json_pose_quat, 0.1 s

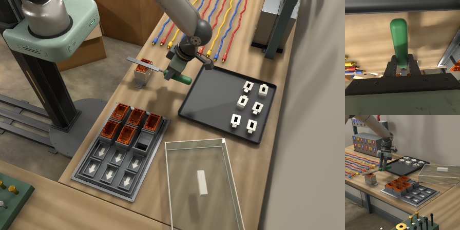R 532 -29 66, -40 0 -92, 0 -100 0, 25. Base. Camera 774 -690 814, -19 54 -82, 94 35 2
{"arm": {"position": [0.532, -0.029, 0.066], "rotation": [0.001, 0.979, -0.001, -0.205], "gripper": 0.025}, "base": [0.000, 0.000, 0.000]}

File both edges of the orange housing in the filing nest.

{"arm": {"position": [0.525, -0.042, 0.064], "rotation": [0.001, 0.983, -0.001, -0.186], "gripper": 0.020}}
